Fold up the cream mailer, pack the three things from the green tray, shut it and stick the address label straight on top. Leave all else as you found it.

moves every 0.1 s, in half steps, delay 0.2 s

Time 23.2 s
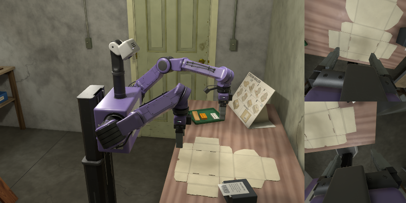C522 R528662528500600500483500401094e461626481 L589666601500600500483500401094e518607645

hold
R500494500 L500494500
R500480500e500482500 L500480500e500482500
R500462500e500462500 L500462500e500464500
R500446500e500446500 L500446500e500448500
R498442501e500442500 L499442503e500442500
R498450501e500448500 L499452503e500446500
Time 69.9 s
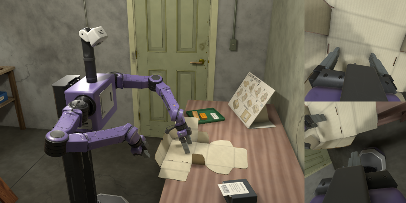C522 R489710573535585538478547415000e401649507 L548728620531595493477500403094e502652698

R535556540
R549578557
R556582563e601544513
R561570554501500502500e597540517
R565550539502498504500e585536520
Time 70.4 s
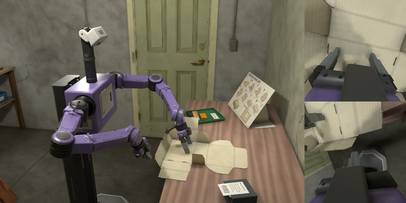C522 R492717577535586538478547415000e409652507 L548728620531595493477500403094e502652698

R576516515502498506500
R585492500502496510500
R595486513504494514500
R598484536502492514500 L499532498
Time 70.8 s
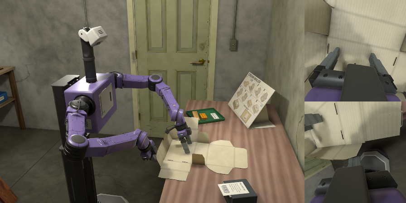C522 R500723583534586538478547415000e421656509 L548728620532595493477500403094e502652698

R591488563505492515500 L500532500
R572484576504492514500
R544490577504492514500e584506549 L500532500
R523500579504492514500e567510543
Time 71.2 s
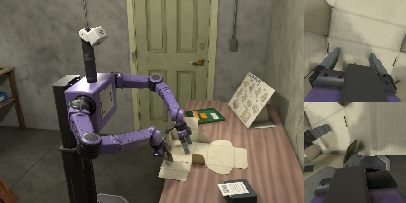C522 R514721587526587541477547415000e435657513 L548728620531595493477500403094e502652699

R503512577503494512500e547512534
R493520569504496509500e536512528
R489518546502498506500e521508517
R495510519
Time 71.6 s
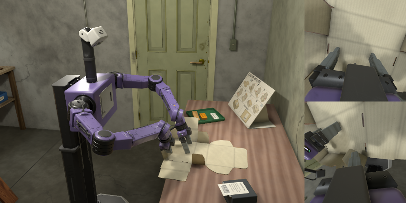C522 R519719599518588543478547414000e447658521 L548728620531595493477500403094e502652698

R507498471499502498500
R513488425499504494500
R507488390497506488500e432492453
R491496378495510483500
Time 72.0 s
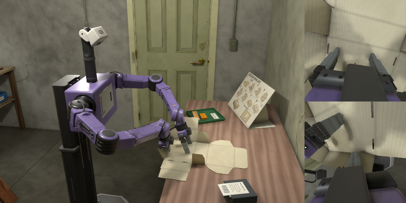C522 R517721604516588544478547414000e449658522 L548728620531595493477500403094e502652698

R461516395485516470500
R435534421475524458500
R421550454470526450500
R423558479470526450500
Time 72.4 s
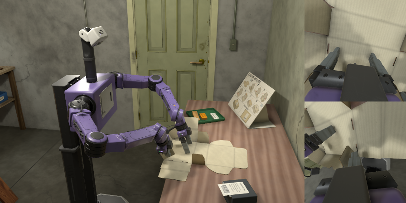C522 R516719587526588540477546414000e437657514 L548728620531595493477500403094e502652698

R450572500479518461500 L500532500
R483586512e497548508
R518584512
R539568505
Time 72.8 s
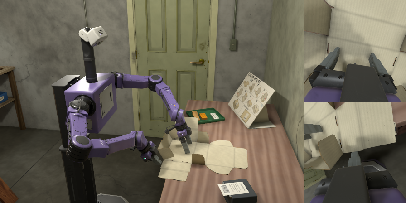C522 R503728581552583521476538411000e422658509 L548728620531595493477500403094e502652698

R544528496
R539492490
R528456490
R518436492500500500500
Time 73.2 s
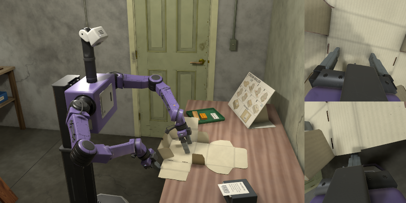C522 R506739583556580519476537410000e426665512 L548728620531595493477500403094e502652698

R518422497
R519416503
R519420518
R522428532
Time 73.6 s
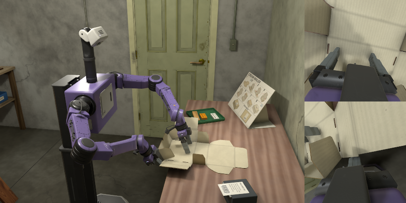C522 R509731582556581519476537410000e426661511 L549728620531595493478500402094e502652698

R526444550
R530458559e555502522
R528470549e546504520
R518486531e524508511
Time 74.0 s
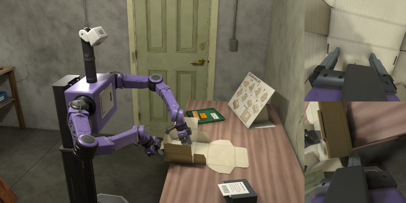C522 R511720586556581518476537410000e430658511 L549728620532595493479500402094e502652698

hold
hold
R509500505
hold
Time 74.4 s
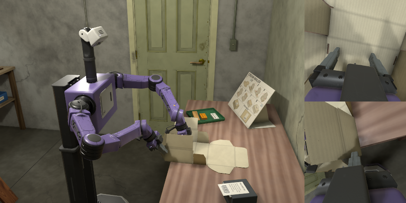C522 R513716591556581518476537410000e435658514 L549728620531595493479500402094e502652698

hold
hold
R505502496
R491508465
R474514431501500502500
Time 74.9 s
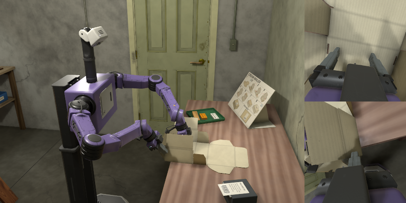C522 R513716592556581518476537410000e435659514 L549728620531595493479500402094e502652698

R444518422503496512500
R423508438506492524500
R427468468502488534500
R449426494495486539500
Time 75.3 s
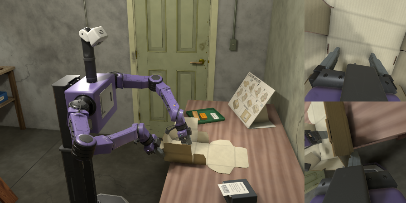C522 R508718583554582519476537410000e427657510 L549728620531595493479500402094e502652698

R477392508489482540500e535458506
R502384514483474536518e565460515
R536410513479456522500
R569444509476434506523
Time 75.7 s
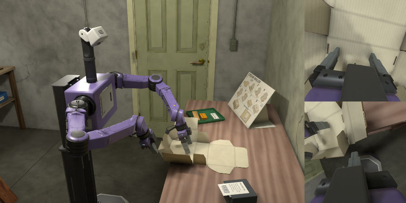C522 R500707581536591521476531408000e422651508 L549728620532595493479500402094e502652698

R596474504476418495500
R607492501477408488516e579506538
R613500499478404485500e573516538
R614504501479402483516e573520543
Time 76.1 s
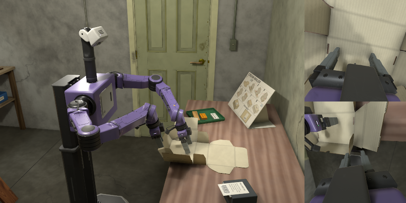C522 R509697582526595519508518402047e434647512 L549728620531595493479500402094e502652698

R616504500479402483500e573522549
R616506500479404483516e577520556
R615506498478404484500e575520561
R615508498479404483511
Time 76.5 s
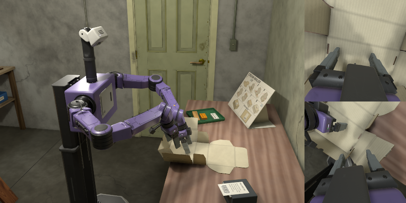C522 R526697582523595522558505419079e446649519 L549728620531595493479500402094e502652698

R611516495479412483500
R606528493483424486500
R596552491489448490500
R584568488492470492500e543534564
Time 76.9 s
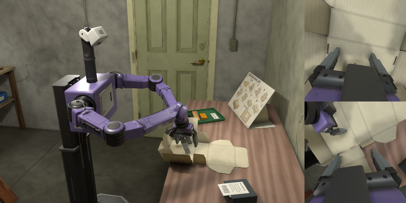C522 R543698582520596522590491457094e458652529 L549728620531595493479500402094e502652698

R560562487
R535542491
R517520495
hold
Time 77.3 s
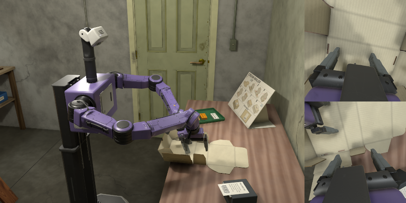C522 R555706580519596522596487475094e466656540 L549728620531595493479500402094e502652698

hold
hold
R507530497502498506500
R509552496501496508500
R503562497500494511500
